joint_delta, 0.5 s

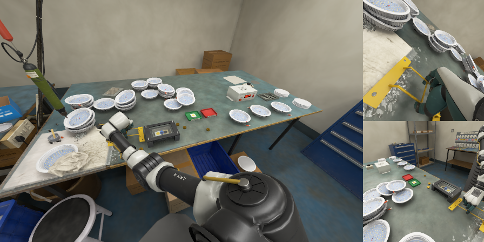R joints 53 -6 46 -24 -63 33, 705 -213 45, -1 0 -100, 91 -42 0, 32, tips 15 14 124, 15 79 125, 6 44 66, -10 41 59, -22 40 53. Torso joints 296. Base. Head -45 38. Camera 91 -64 643, 51 -56 -66, -70 -71 5

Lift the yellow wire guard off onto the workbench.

R498502455490547522501t500499500i500501500m500500500r500499500l500500500 B500500500
